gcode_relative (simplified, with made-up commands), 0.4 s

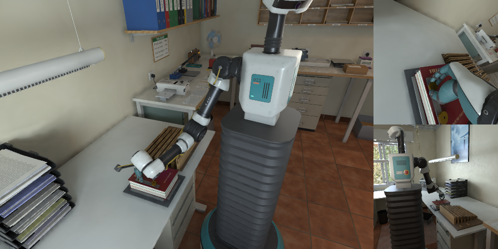R 378 -462 96, 0 0 -100, -59 -81 0, 17, tips 14 29 124, 25 61 126, 6 61 125, -10 43 56, -22 42 51. Base. Camera 882 179 864, -71 -48 -51, -54 84 -4

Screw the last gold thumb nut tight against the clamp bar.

G91 G1 X0.0 Y0.0 Z-0.1 A0.2 B0.0 C-22.5 S2.4
M100 (thumb) 1.5 0.6 -0.9
